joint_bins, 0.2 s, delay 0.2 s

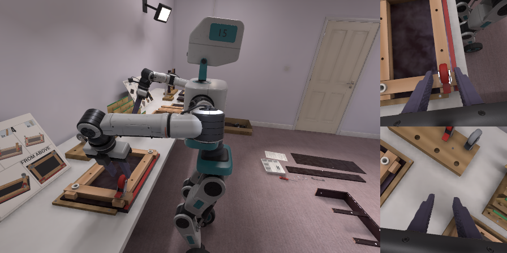R joints 94 30 -78 107 -99 89 51, 485 -56 169, 31 15 -94, 43 -90 0, 40. L joints 44 106 -47 97 -55 89 -96, 303 483 137, -1 -40 -92, -100 0 1, 46. Torso joints 350. Base. Camera 3 999 569, 11 -92 -39, -99 -14 6

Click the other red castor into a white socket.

128 128 128 128 128 128 128 79 125 111 146 142 114 117 183 91 128 128 128 128
